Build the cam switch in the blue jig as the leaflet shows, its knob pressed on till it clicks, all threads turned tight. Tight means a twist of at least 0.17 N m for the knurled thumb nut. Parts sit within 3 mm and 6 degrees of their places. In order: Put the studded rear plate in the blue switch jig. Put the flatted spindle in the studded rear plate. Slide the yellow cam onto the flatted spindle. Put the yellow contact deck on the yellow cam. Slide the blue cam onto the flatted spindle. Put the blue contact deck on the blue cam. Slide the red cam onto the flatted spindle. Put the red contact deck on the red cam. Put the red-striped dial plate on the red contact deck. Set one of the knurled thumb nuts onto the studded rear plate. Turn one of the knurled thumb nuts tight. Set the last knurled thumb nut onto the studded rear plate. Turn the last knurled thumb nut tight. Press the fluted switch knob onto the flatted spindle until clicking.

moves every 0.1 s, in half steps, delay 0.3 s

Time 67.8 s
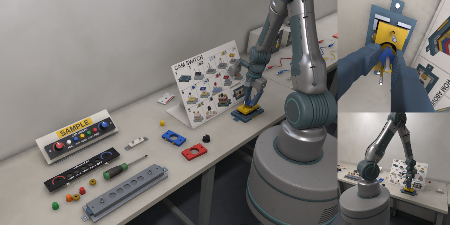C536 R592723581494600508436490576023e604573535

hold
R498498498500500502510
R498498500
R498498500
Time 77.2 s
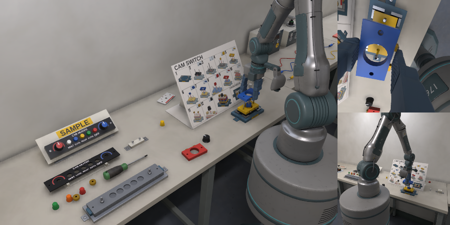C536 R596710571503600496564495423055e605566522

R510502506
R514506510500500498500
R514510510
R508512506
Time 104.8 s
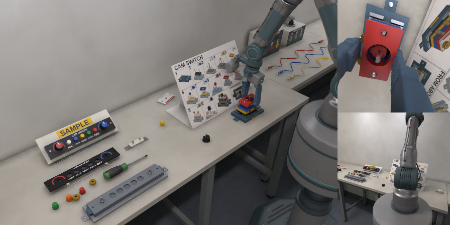C536 R590720584495600504436494577055e628570554

hold
R500500502500500502510
hold
hold
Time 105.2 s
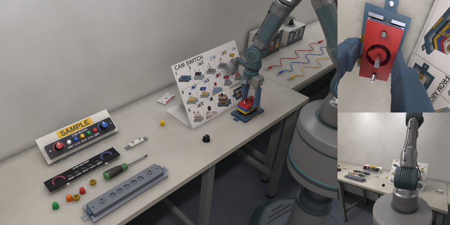C536 R590722584496600504436494577055e625572556

hold
hold
hold
hold
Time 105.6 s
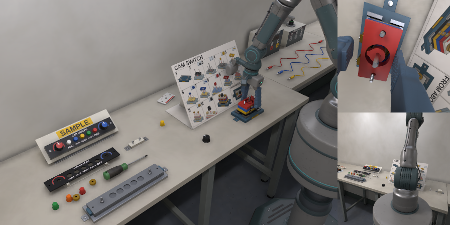C536 R589723585495600504436494577065e625572556

hold
R502476500
R502450500
R500416500
R494392502500498500500
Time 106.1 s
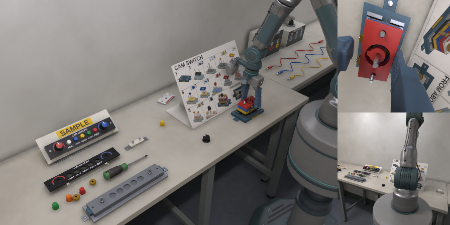C536 R590722585495600504436494577065e625572556

R484382508500480498500
R470382514500462498500
R458388521500448498500
R452394525498442498500
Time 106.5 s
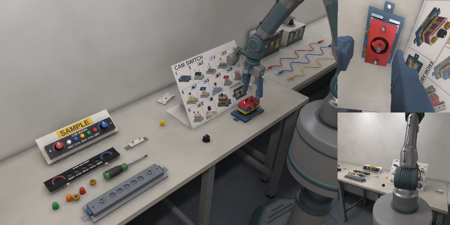C536 R588703585495600504435494575065e639563545

R446404531498440496500
R443414541500438496500
R439428555500436498500
R435440567500434498500
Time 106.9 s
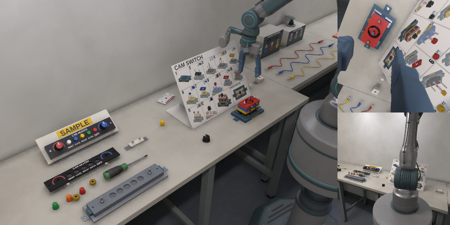C536 R579680590495600501411495545065e643561541

R431454577500434498500
R429464583500432498500
R431470585500434498500
R431472587502436500500
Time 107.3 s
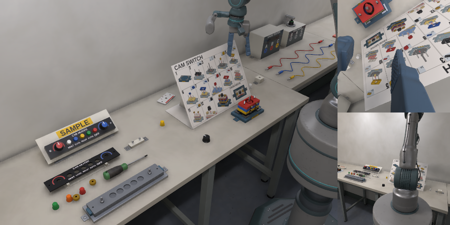C536 R565666602497600500400497499065e634565549

R431474589502438500500
R433478587502442500500
R441494577502452500500
R451512563502464500500
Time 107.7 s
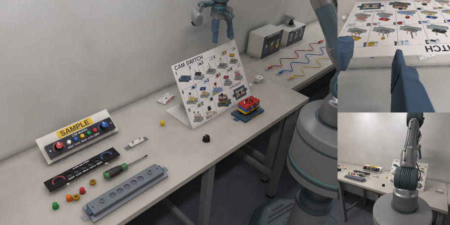C536 R550659620499600499412498453065e620578563

R465540547502474500500
R476562532502480500500
R488562518
R496546508
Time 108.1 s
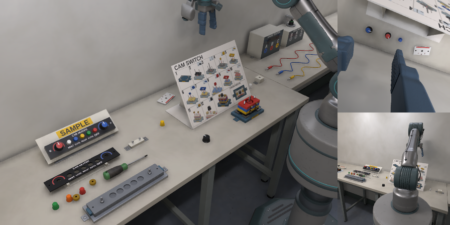C536 R538659634500600499430499429065e611591572

R502524502
R504508500500500502500
hold
hold
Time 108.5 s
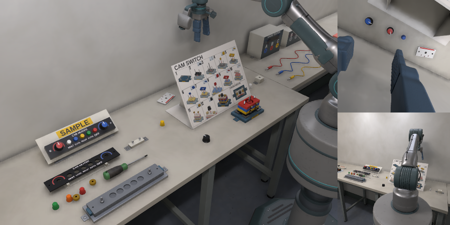C536 R534671639500600500436500423065e606599576

hold
B499505500
B498515500
B496526500
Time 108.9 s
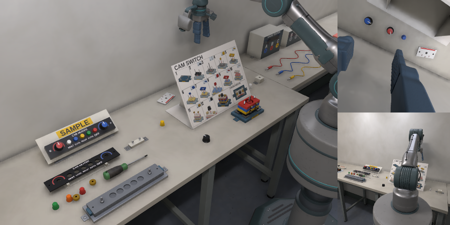C536 R534672639500600500436500423065e606599576

B495535500
B493544500
B492552500
B491558501
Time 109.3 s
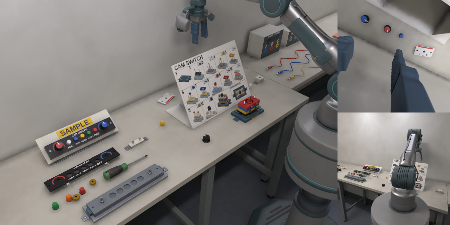C536 R530672636499600499436499423065e602599573

B490563501
B490566501
B490568500
B490567500
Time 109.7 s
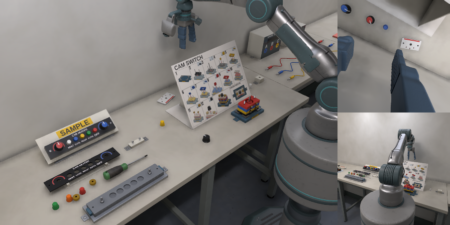C536 R510672619500600500437499423065e580599554

B490565500
B490561501
B491556501
B493549501
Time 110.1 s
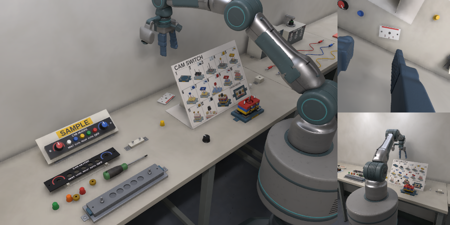C536 R490672603500600500437500423065e562599540

B494541500
B495532500
B496522500
B498511500
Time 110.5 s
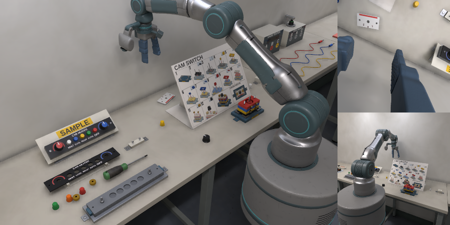C536 R471672587500600500437500423065e543599525

hold
hold
hold
hold
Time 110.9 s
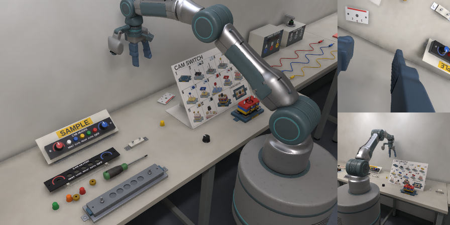C536 R463672580500600500437500423065e536599518

R506484502500500500460
R514476510500500500460
R528492524500500500460
R541522535502498500460
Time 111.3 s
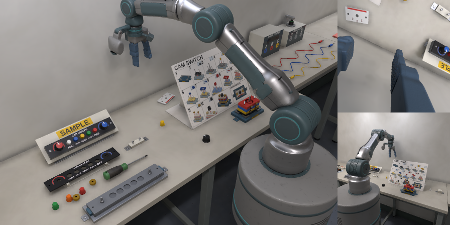C536 R463672580500600500437500423065e536599518

R553556551502496500470
R561574561502496500500
R567586567504496498500
R567586569506494498500
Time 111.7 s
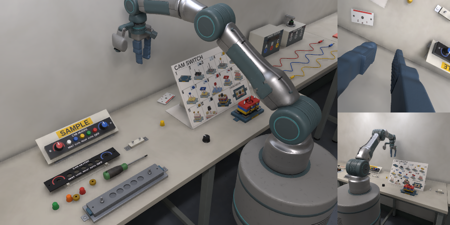C536 R469673587500600500437500422019e539599522

R567586567504494498500
R567586567504494498500
R567586567506494498500
R567584567506494500500
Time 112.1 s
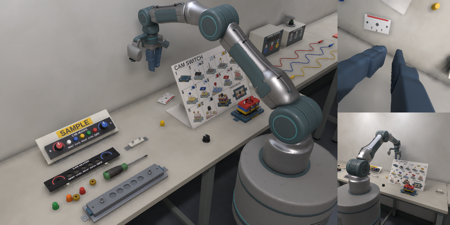C536 R481690599501600502440502420014e542602528

R563584563504494500500
R557580557504496500500
R539564539504496500500
R524542522
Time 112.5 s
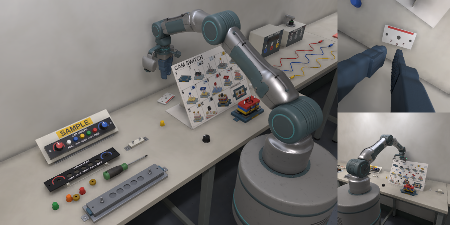C536 R495709614502600505444505417014e546611538

R510518506
R504504500
hold
hold
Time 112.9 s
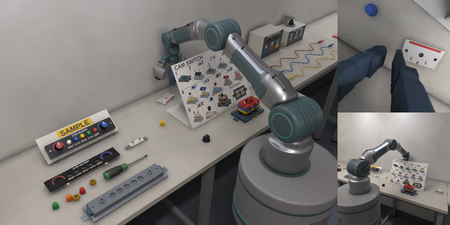C536 R504724624502600506446506416014e549621544

hold
hold
R500496496
R498496494
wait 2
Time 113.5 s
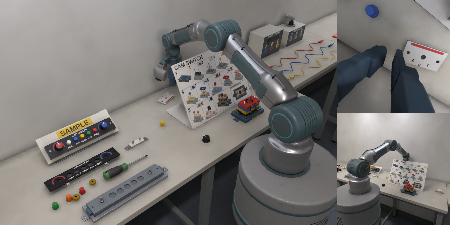C536 R504724624502600507446507416014e549621544

hold
R504510500
R506524500500502498500
R504532498
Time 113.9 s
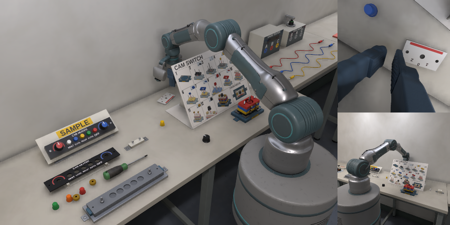C536 R504724623502600507446507416014e549621544

R502532498
R502530496
R502526496
R500516498
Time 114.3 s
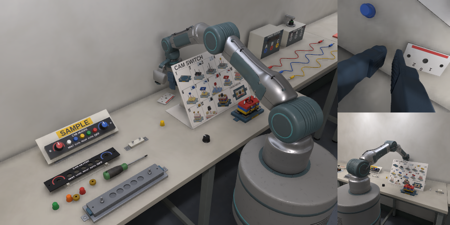C536 R504730624503600507445507416014e548624545

R500510496
R500504494
R498500490
R494498486
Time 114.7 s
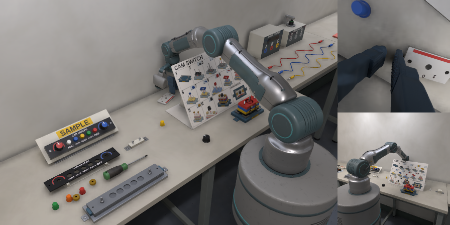C536 R504736623503600507445507416014e548627546

R490498482
R486498474500502500500
R482496468500502498500
R477496460498504498500
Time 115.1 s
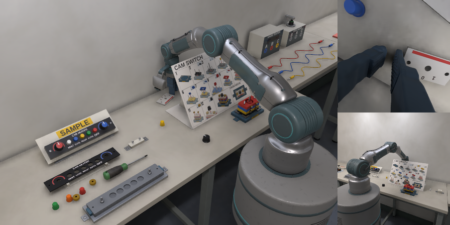C536 R503736621503600507445507416014e547626545

R475498454498504498500
R471498450498504498500
R469496448498504498500
R467496448498506498500
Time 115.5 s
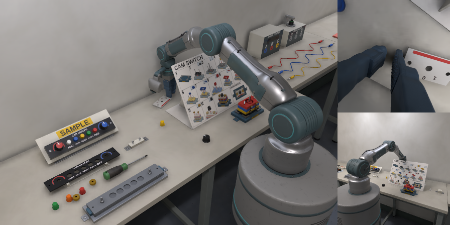C536 R498736613504600506444507418014e543623542

R469496450498506496500
R469498450498504496500
R469498452498504498500
R471496456498504498500
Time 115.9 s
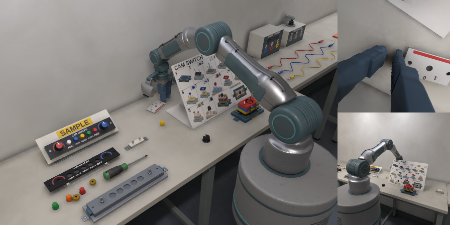C536 R492736604506600505441508420014e540621538

R475494462498504498500
R482496470
R486498476498502500500
R492498484
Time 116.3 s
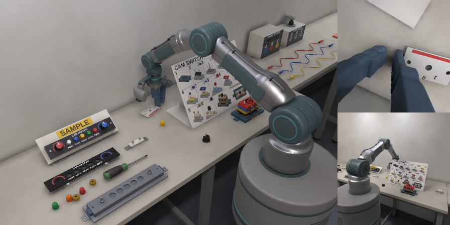C536 R485736594509600503439508422014e535620533

R496498492
R500496496
hold
hold
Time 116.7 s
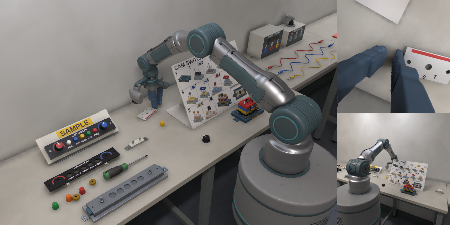C536 R482736590510600502437508422014e533619531

hold
hold
hold
R504498500
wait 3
R502476498500500500540
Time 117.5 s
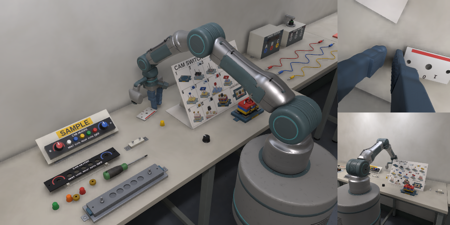C536 R482736590509600502438508422014e533619531

R502460496500498500540
R500460490498484502540
R500474484496468502540
R498482480496454504527
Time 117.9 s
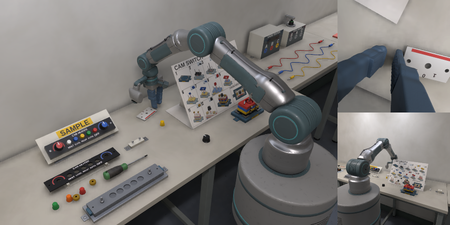C536 R482733590509600502438508422014e533618530

R496488478496446504500
R494488476494434504500
R494490472492424504500
R496490472490418504500
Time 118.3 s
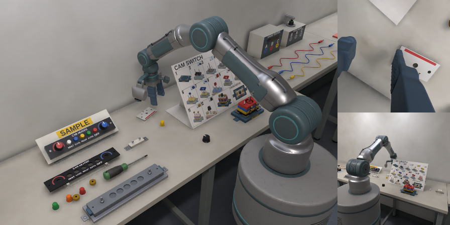C536 R481728586507600502460505408062e534612528

R498490472490416502500
R496490472490416500500
R496490470490416500500
R496490470490422498500
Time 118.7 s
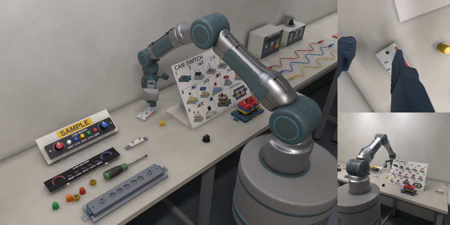C536 R480727581503600499516499401062e535609526

R498490472492432496500
R498492478496454498500
R500494486498474500500
R502494494498488500500
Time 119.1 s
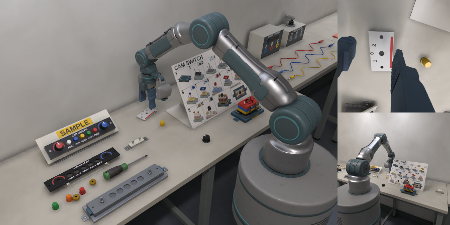C536 R478725575506600495569492428062e534607524

hold
hold
R502512500
R502526502
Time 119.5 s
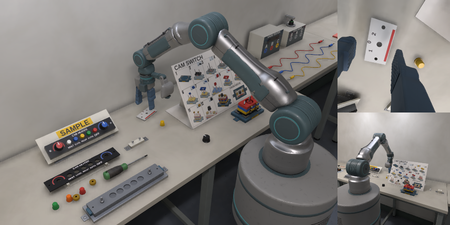C536 R478724572508600494581491442062e533607522

R502538502
R502538502
R502534500
R502526500
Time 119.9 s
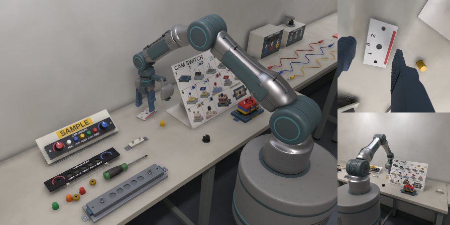C536 R478728573508600494581490442062e532609523

R502518498
R502508498
R502502500
hold
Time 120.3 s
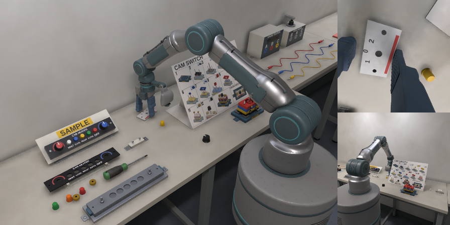C536 R478736573508600494581490442062e530614525

hold
R502500500500502500480
hold
hold
hold
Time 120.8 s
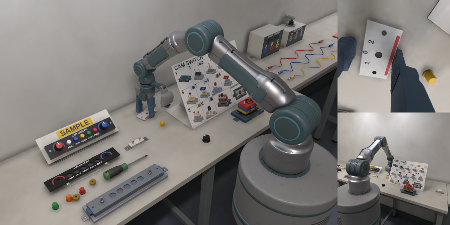C536 R478737573507600494581491441062e530615525

R506500496
hold
hold
hold
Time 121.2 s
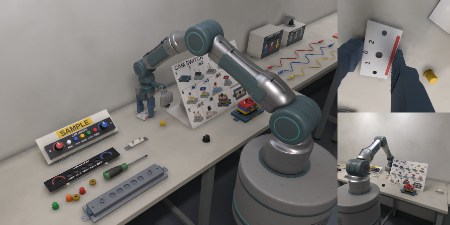C536 R477737573507600495580491441051e530614525

R508480494
R512458484
R519436460
R531426432
R539420413
R545420407
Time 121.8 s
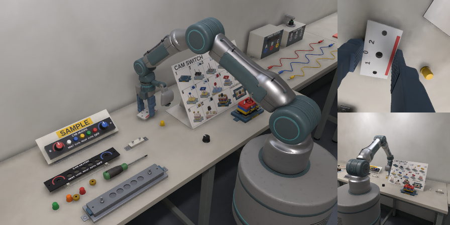C536 R478733572507600494580491441051e531611524

R553420411498504498500
R563420419498506498500
R581424435498508500500
R595430451498508500500
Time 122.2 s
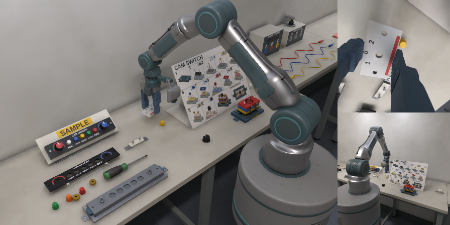C536 R487715553507600495580492441051e541586508

R606444472498508498500
R612460492498508498500
R618482514498508498500
R624496528500510498500
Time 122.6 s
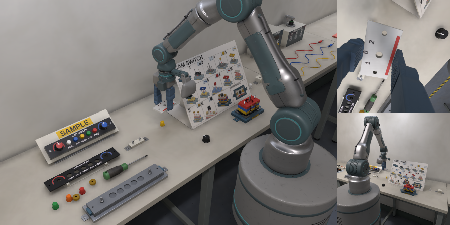C536 R505700540506600495577492436051e558570498

R625510540500510498500
R623516546500510498500
R621520550500510498500
R621520550502508498500
